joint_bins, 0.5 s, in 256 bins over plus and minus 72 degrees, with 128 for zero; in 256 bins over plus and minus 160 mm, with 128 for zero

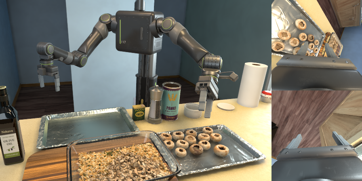R joints 48 11 68 13 -115 8, 641 -234 991, 0 0 -100, 0 100 0, 110. L joints 25 56 74 52 -60 -109, 646 592 1058, 70 11 -71, 71 -24 66, 59. Torso joints 809. Camera 1388 696 1390, -83 -44 -35, -48 88 3

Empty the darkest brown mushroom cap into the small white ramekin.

128 128 128 128 128 128 255 151 108 95 96 125 65 138 128
